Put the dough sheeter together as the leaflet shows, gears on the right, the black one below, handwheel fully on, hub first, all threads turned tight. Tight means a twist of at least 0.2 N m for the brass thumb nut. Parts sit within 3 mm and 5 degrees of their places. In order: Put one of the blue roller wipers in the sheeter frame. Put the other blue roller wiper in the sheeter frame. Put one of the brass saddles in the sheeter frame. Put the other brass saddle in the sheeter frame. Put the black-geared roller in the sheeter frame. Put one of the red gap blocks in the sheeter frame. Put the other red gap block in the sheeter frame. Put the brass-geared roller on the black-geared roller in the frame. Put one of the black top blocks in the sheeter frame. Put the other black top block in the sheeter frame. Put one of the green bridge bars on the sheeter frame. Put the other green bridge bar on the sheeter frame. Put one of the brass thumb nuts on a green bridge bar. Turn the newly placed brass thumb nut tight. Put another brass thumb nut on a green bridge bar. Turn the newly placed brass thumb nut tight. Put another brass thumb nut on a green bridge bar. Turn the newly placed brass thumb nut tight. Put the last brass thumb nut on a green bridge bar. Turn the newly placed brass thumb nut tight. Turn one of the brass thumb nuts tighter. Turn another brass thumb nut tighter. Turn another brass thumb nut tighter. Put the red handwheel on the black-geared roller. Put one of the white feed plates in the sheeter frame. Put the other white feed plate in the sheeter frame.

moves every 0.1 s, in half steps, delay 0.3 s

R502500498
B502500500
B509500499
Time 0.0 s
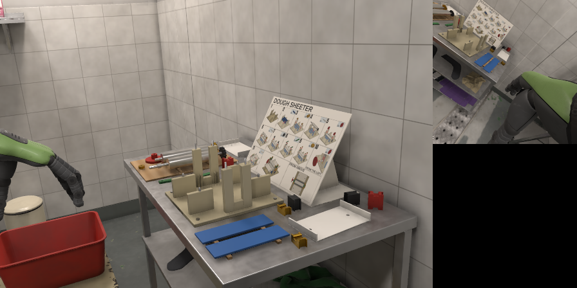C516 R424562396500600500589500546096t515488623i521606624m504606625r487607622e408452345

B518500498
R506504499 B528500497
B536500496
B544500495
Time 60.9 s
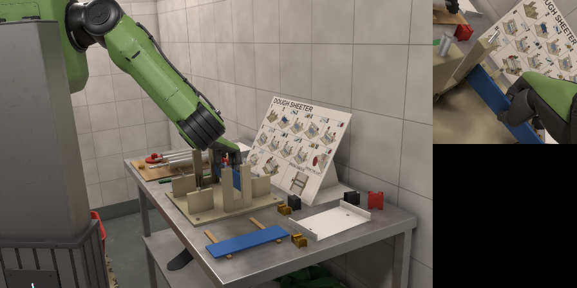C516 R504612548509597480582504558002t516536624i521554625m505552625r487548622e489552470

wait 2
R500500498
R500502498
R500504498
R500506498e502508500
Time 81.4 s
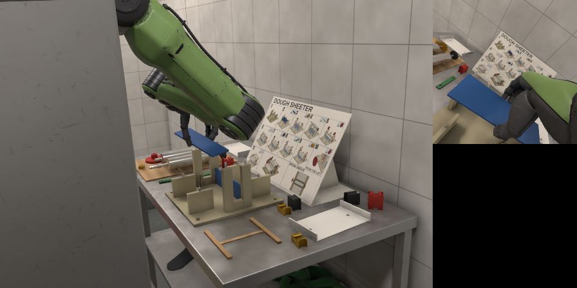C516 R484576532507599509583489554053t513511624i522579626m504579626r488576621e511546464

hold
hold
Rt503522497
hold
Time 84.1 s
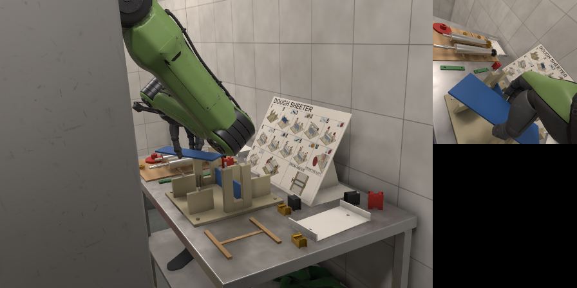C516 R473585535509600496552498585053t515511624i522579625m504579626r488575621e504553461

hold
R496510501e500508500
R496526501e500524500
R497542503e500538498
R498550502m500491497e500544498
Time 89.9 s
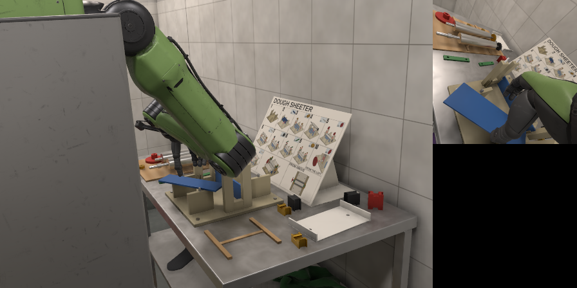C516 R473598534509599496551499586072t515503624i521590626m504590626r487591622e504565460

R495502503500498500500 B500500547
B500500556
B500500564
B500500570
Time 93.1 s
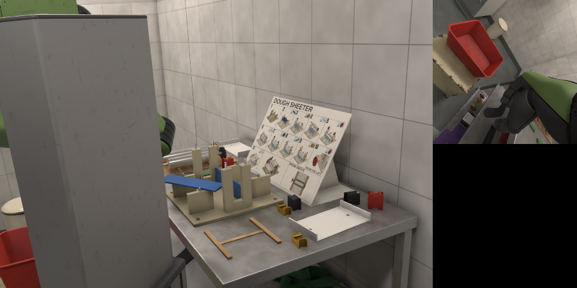C516 R395607529545589507456515589032t515523624i521569626m504569626r487570622e458563495

R547510490494478473500
R547510490492478471500m500501500
R545510490492478471500
R547508490492478473500
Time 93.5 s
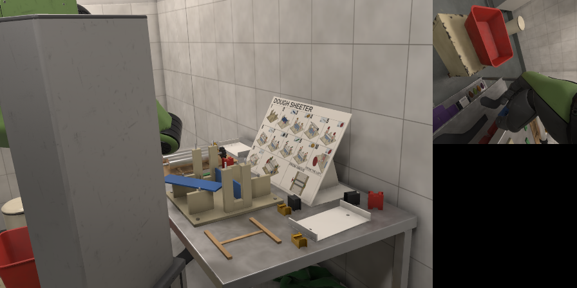C516 R408609527563577513446531578027t515526624i521568625m504568625r487569622e465560494

R547506490492478473500
R545504492490478471500
R545504492490480471500
R543502491490480473500
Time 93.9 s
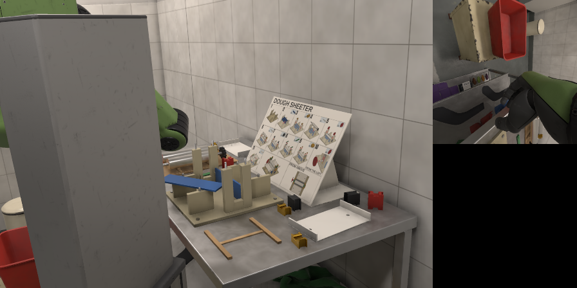C516 R419610525575563521442548566028t515525624i521568625m504569625r487569622e470557494

R543502491488478474500
R543500491488478474500
R543500493488478474500
R543498493488478474500
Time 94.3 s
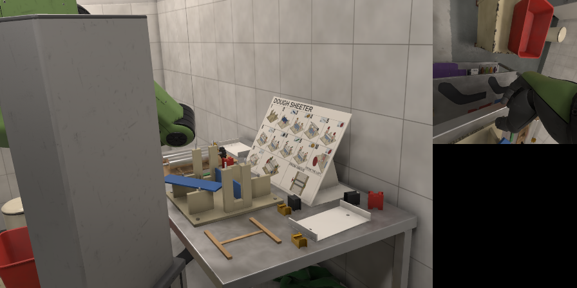C516 R429610524583548530444565552028t515525624i521568625m504569625r487569622e474554493

R541498493488480472500
R540496494486480474500
R540496494486480474500
R540496494486480474500
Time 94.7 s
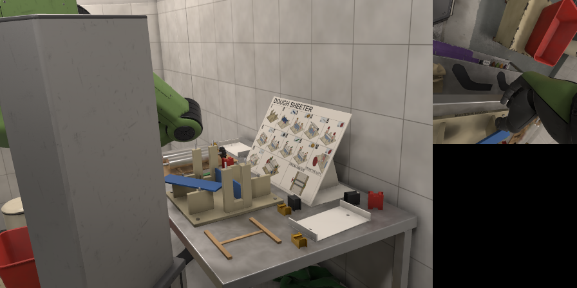C516 R439609523585534540451579536028t515525624i521568625m504569625r487569622e478551492

R540494494486480474500
R540494494484480475500
R538494494484480473500
R536492494484480473500
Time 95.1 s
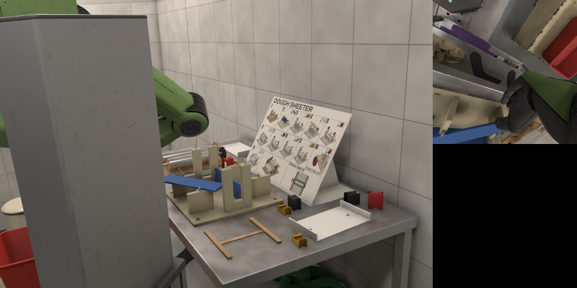C516 R446608523584523549462590522028t515525624i521568625m504569625r487569622e481549492

R536492494484480475500
R536492494484480475500
R534492495484480475500
R534492495484482475500
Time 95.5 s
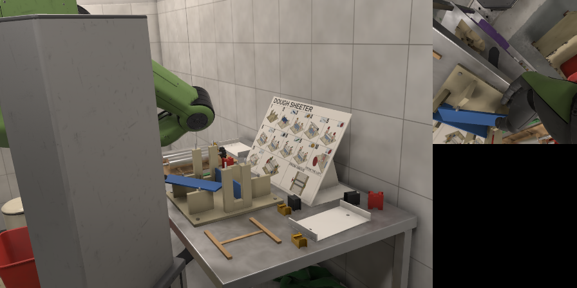C516 R455606522578512561481598504028t515525624i521568625m504569625r487569622e485544492

R529492494485484477500
R523492495488486480500
R518494496491490486500
R512498498494494491500
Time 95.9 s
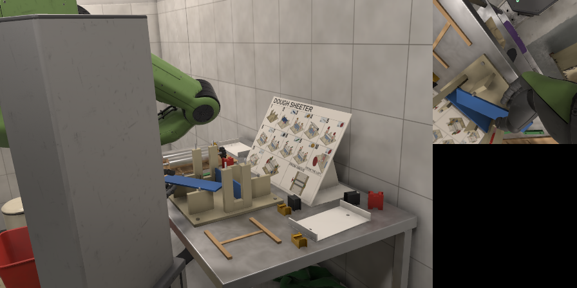C516 R463604522570507571500600490028t515525624i521568625m504569625r487569622e488540491

R506500499497496495500
hold
hold
hold
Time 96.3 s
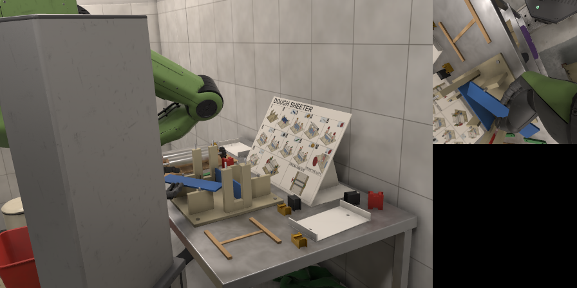C516 R466602521566505575511598484028t515525624i521568625m504569625r487569622e489539491

hold
R502500498
hold
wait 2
R500506498
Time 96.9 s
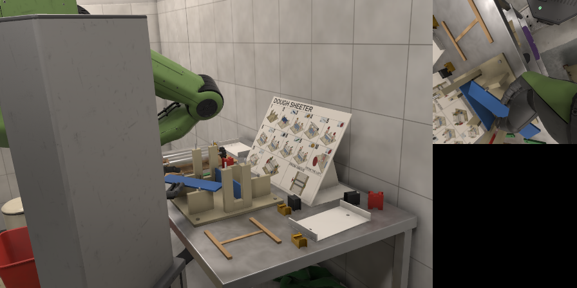C516 R466602522565505575511598484028t515525624i521568625m504569625r487569622e490539491

R502520498e500518500
R501534496e500534500
R499540496e500542500
R498536498e500536500
R500522498
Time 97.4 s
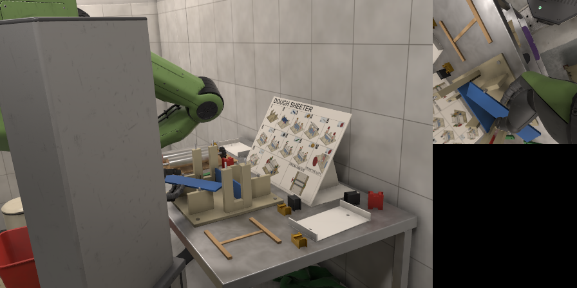C516 R466606521566505575511598484028t515525624i521568625m504569625r487568622e490542491

hold
hold
hold
hold
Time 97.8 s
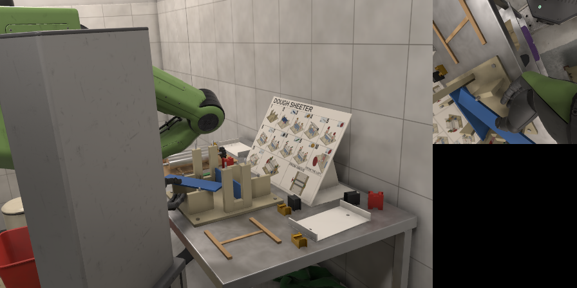C516 R466611521566505575511598483028t515525624i521568625m504569625r487568622e490547491

R510502516504498499500
R522502534508494498500
R532502542509494496500
R533502542509494496500
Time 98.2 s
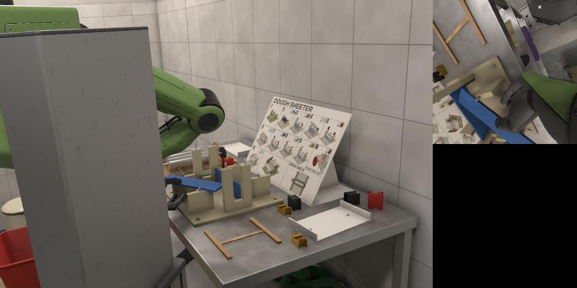C516 R467611523565504576511598485028t515525624i521568625m504569625r487569622e490546492

R527502533507496496500
R519500523505496497500
R510500510
hold
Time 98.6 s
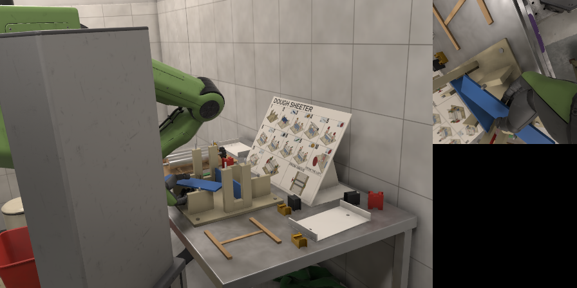C516 R473611531562498578514599491028t515525624i521568625m504569625r487568622e490541497

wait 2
Rt500505500i500496500m500495500r500494500
hold
Rt500505500i500496500m500495500r500494500
Rt500504500i500496500m500495500r500494500
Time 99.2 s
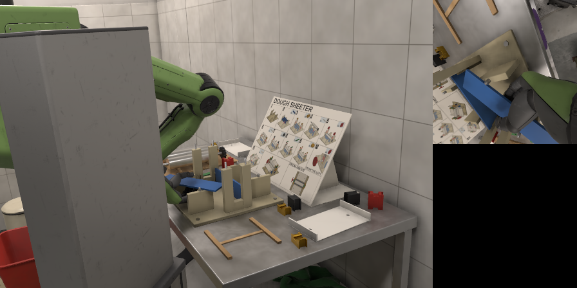C516 R475611533561497579515599492028t515525624i521568625m504568625r487568622e489538499

Rt500504500i500496500m500495500r500494500
Rt500504500i500496500m500495500r500494500
Rt499505500i500496500m500495500r500494500
Rt499505500i500496500m500495500r500494500
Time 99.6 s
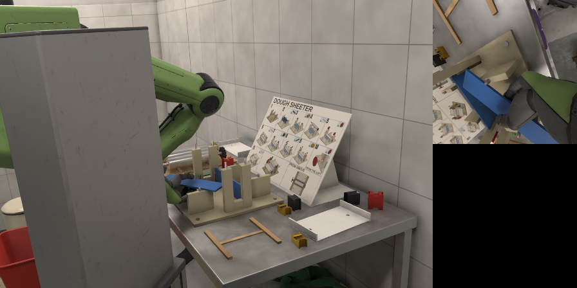C516 R475611533561497579515599492016t515531624i521562625m504561625r487560622e489538499

Rt500505500i500496500m500495500
Rt500505500i500496500m500495500
Rt501504498i500498499m500499499
Rt501513495i499494497m500497498
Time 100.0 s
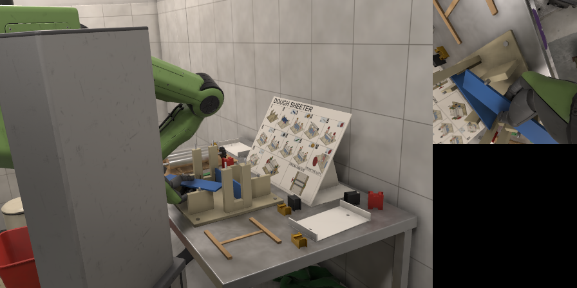C516 R475611533561497579515599492004t515537625i521557625m504555626r487552622e489538499

Rt502521491i499490496m500495497
Rt502522491i499489496m500494497r501498499
Ri500488496m501494497r501496498
hold
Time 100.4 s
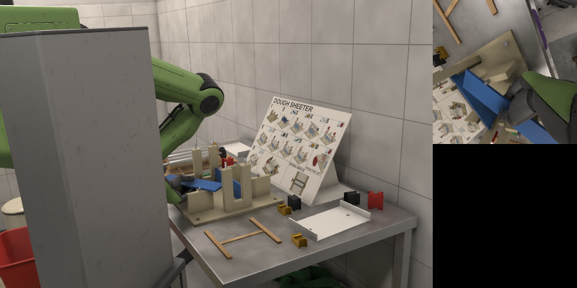C516 R475611533561497579515599492002t515539624i521556625m504554625r487552622e489538499

hold
R500496498m500494497
R500484498e500484500
R500466498e500468502
R502452500e501454504
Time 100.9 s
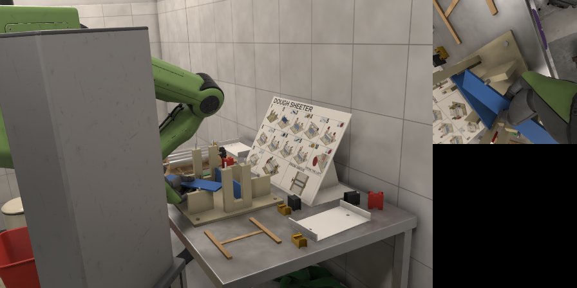C516 R475611533561497579515599492001t516539624i522556625m505554625r487551622e489538499

R502446500e499448506
R500450500e500452502
R500456500e500456500
R500464500e501462496
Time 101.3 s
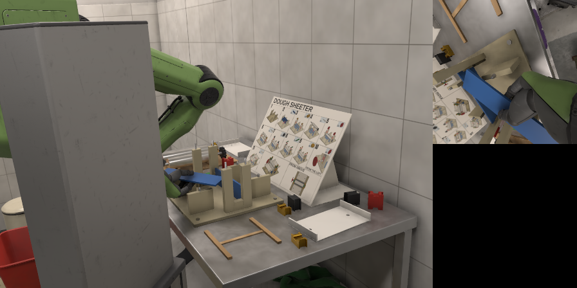C516 R475604533561496579516599493001t516539624i522556625m504554625r487551622e489532500

R500478498e501476494
hold
hold
hold
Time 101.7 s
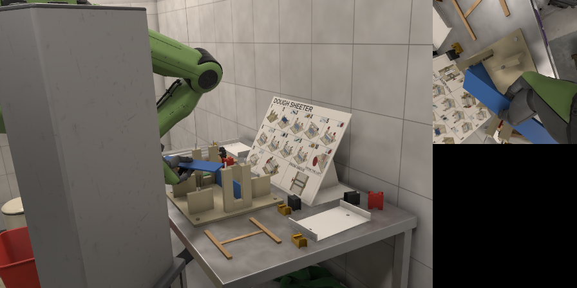C516 R475594533561496579515599493001t516539624i522556625m504554625r487551622e489521499

hold
R487500515507504505500
R473498534517508511500
R457494550522510516500
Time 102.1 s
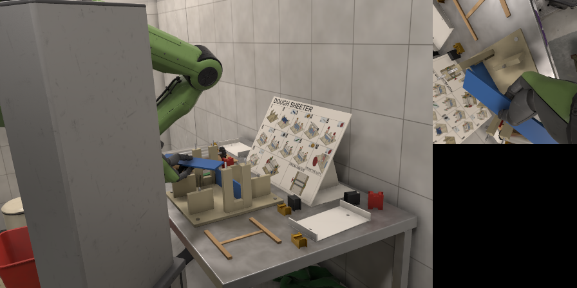C516 R475594533561497579515599492001t516539624i522556625m504554625r487551622e489521499

R449490560526512517500t501521491i498487494
R446488565527512519500
R448484562527512521500
R449482560527512523500
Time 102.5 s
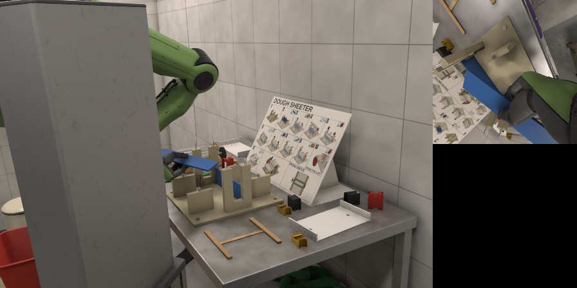C516 R469593540565493575508600503001t516539624i522556625m504554625r487551622e486524502

R449482560525512523500
R453482559523512524500
R457482558524512526500
R463482555524510526500t500520492r500498499
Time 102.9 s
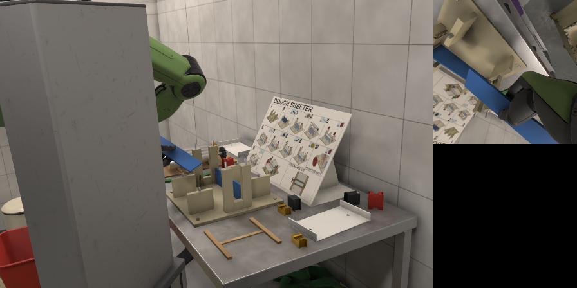C516 R458590554574489566494597523000t515540624i520557625m504553625r487550621e478528507

R467482554522510526500
R466480550522512526500
R465476546522512528500
R466472542522512528500
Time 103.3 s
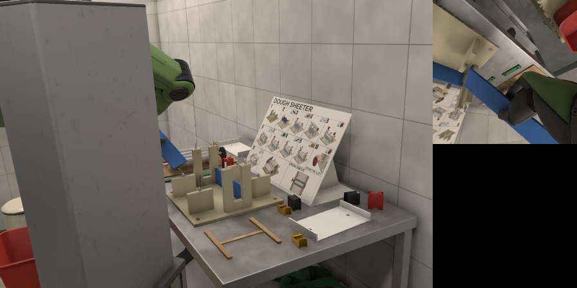C516 R449586567582492557480589542000t515540624i520556625m504553625r487550621e471529512

R466468540522514526500
R465464538522514526500
R467460536522514526500
R468454533521514524500
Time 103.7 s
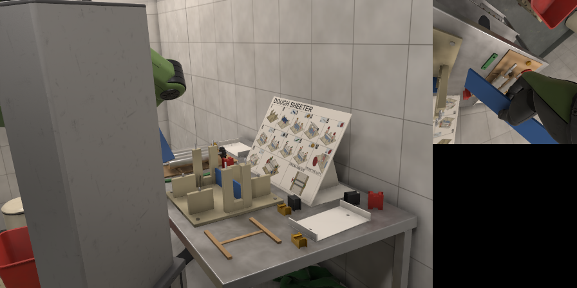C516 R441580578588501547467573560000t515540624i520556625m504554625r487550621e464529516

R470448531521514524500
R469444529523514524500
R469442525521514524500
R471444518519512523500
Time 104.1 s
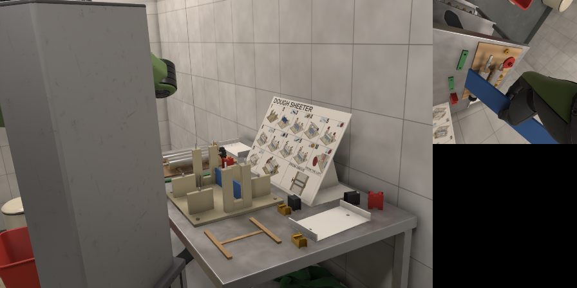C516 R434573586592510538463557573000t515540624i520556625m504554625r487550621e459528519

R474452514516510519500
R481462508511508514500
R489472504508506510500t499520492m501493497r501499500
R494484501
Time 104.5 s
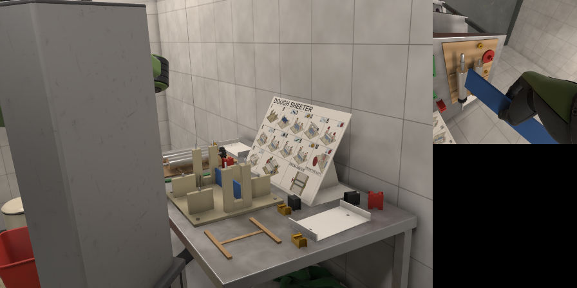C516 R428561591593521531463537585000t515540624i520556625m504553625r487550621e454525523

hold
hold
hold
hold
